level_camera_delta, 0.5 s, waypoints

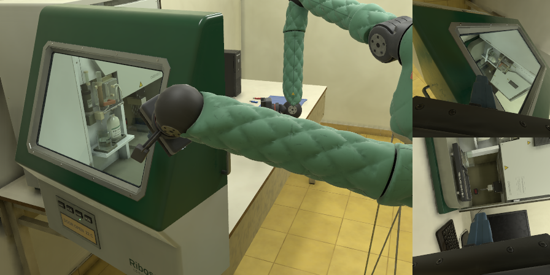R 143 654 1741, -99 3 10, -4 -100 -7, 0. L -128 355 818, -35 55 76, -54 -78 31, 0. Camera 879, -2 41 91, 100 4 0

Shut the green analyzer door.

R500500500500500500501 L551500536500503500501
